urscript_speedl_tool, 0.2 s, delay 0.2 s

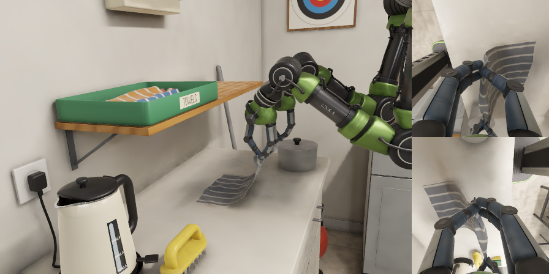R 238 301 1084, 1 100 0, 87 -1 -48, 0, tips 0 -11 145, 12 1 146, -12 2 147. L 141 300 900, 0 100 0, -82 0 57, 0, tips 0 7 144, 12 -3 146, -12 -3 146. Base. Camera 482, -1 26 96, 100 5 0

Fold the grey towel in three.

speedl(in_tool([-0.001, -0.025, -0.101, 0.00, 0.00, 0.00]), a=5) # right
rq_move(255) # right
set_thumb([0.000, 0.000, 0.000]) # right
set_index([0.000, 0.000, 0.000]) # right
set_middle([0.000, 0.000, 0.000]) # right
speedl(in_tool([0.004, 0.024, -0.101, 0.00, 0.00, 0.00]), a=5) # left
rq_move(254) # left
set_thumb([0.000, 0.000, 0.000]) # left
set_index([0.000, 0.000, 0.000]) # left
set_middle([0.000, 0.000, 0.000]) # left
set_base([0.000, 0.000, 0.00])
